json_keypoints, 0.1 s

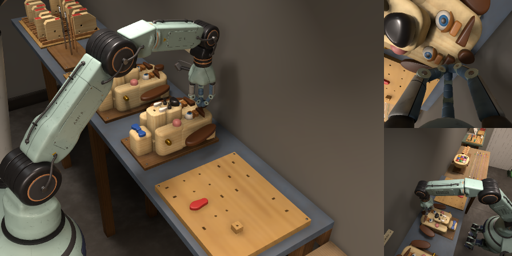R 558 201 129, 0 0 -100, 99 14 0, 0, tips 0 -5 146, 5 3 146, -5 3 146. Base. Camera -16 -933 957, 35 73 -59, 91 -42 2
{"arm": {"points": [558.1, 201.2, 249.4, 548.0, 200.1, 129.5, 567.9, 202.9, 129.4], "thumb": [0.0, -5.0, 146.3], "index": [5.2, 3.3, 146.2], "middle": [-4.9, 3.5, 146.4]}, "base": [0.0, 0.0, 0.000]}

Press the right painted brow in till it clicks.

{"arm": {"points": [556.5, 195.8, 242.4, 530.2, 192.2, 122.5, 582.2, 199.6, 122.4], "thumb": [0.0, 16.0, 132.3], "index": [-19.8, -11.7, 125.2], "middle": [20.1, -11.5, 124.4]}, "base": [0.1, 0.1, 0.000]}
